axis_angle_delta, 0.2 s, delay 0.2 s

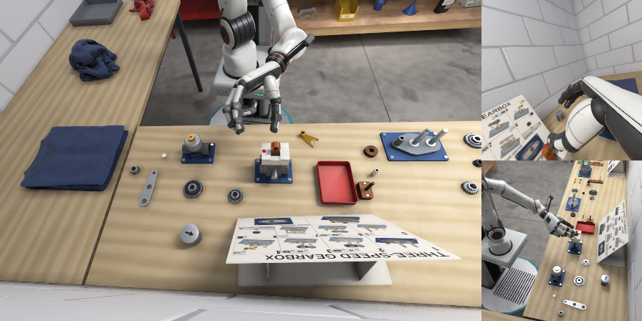R 545 158 231, 85 19 -49, 37 -87 31, 80, tips 22 17 177, 33 118 178, 8 118 178, -14 57 93, -30 55 84. Camera 921 226 721, -46 -16 -87, -19 98 -8

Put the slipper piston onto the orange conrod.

position: 5.7 -3.7 1.5; rotation: -0.58 0.77 0.27 17.4; gripper: 6.9; thumb: 0.0 0.3 0.0; index: 0.0 -0.4 0.0; middle: 0.1 -0.4 0.0; ring: -0.1 0.0 0.1; little: 0.1 0.0 0.1
